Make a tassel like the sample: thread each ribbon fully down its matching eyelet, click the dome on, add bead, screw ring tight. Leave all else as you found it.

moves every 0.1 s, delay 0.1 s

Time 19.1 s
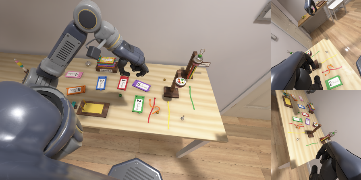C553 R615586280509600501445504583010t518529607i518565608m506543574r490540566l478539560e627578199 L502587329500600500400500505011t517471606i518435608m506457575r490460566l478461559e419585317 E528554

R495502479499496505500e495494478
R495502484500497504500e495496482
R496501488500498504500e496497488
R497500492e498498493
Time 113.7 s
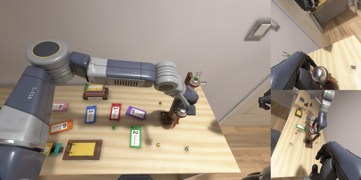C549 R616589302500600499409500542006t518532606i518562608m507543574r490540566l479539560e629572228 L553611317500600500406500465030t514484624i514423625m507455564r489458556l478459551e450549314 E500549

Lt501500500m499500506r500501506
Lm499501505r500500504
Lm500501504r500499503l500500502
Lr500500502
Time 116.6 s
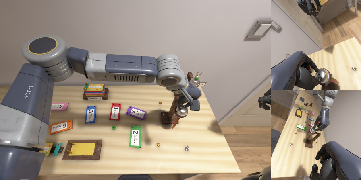C549 R616589302500600500409500542006t518532606i518562608m507543574r490540566l479539560e629572228 L554606317500600500406500465005t515468624i516438625m506457574r490459566l479461560e450546314 E500549

L498508499
L499512499
L499515500
L498517500
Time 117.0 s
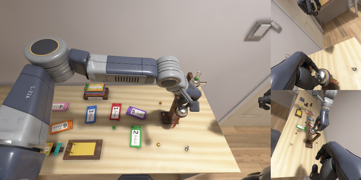C549 R616589303500600500409500542006t518532606i518562608m507543574r490540566l479539560e630572229 L554606318501600500406501466006t514469624i516439625m506457574r490459566l479461560e451548314 E500549

L498518500
L498518500t502494499i501506498r500500499l500500499
L498514500t502496500i500504499
L498507501t502501501i500498500
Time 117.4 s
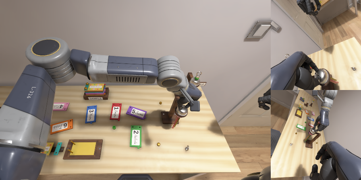C549 R616589303500600500409500542006t518532606i518562608m507543574r490540566l479539560e630572229 L555606318500600500406500466005t513468624i516439625m506457574r490459566l478461559e452548315 E500549

L498500500t502506501i500493500l501500500e498495499
L498492500t501507500i499491500r500500501
L498483499t500508500
L498477498t500503500
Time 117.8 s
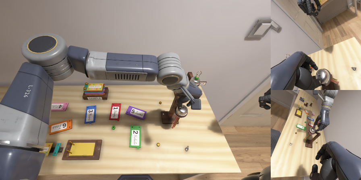C549 R616589302500600499409500542006t518532606i518562608m507543574r490540566l479539560e629571228 L553604317500600500406499465014t515474624i515432625m506457574r490460566l479461559e450545313 E500549

L498483498
L499493499
hold
hold
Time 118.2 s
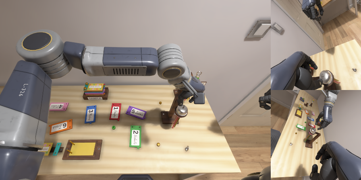C549 R616588302500600500409500542006t518532606i518562608m507543574r490540566l479539560e629571228 L554598318500600500406500466017t515476624i515431625m506457574r490460566l479461559e450543313 E500549

L497499499t500501500i500499500
L489494498t500502500i500498500
L479490499500501500500
L465489499e468494496
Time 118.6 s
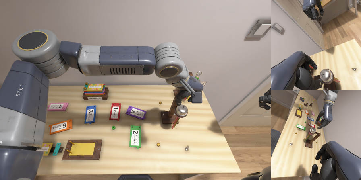C549 R616589302500600500409500542006t518532606i518562608m507543574r490540566l479539560e629572228 L550597317500600500406500466019t515477624i515429625m506457574r490460566l479461559e448543313 E500549

L455491499500501500500e457493492
L451506500500502500500e455505491
L452523500e456517490
L455532500500501500500e459521488
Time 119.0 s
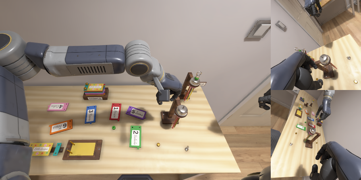C549 R616589302500600500409500542006t518532606i518562608m507543574r490540566l479539560e629572228 L531598318500600500405500468020t515478624i515429625m506457574r490460566l479461559e430543310 E500549

L457535499500502500500e461522485
L456535499e461520481
L456535500500501501500e464521479
L456535500500502501500e465522476
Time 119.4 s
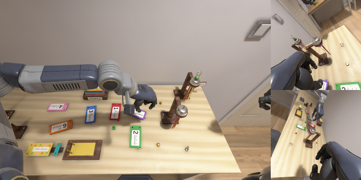C549 R616589302500600500409500542006t518532606i518562608m507543574r490540566l479539560e629572228 L512613318500600500405500470020t515478624i515429625m506457574r490460566l479461559e411551302 E500549

L456536500e466522472
L457535500500501500500e469521470
L457535500500502500500e473520469
L458534500e475518468
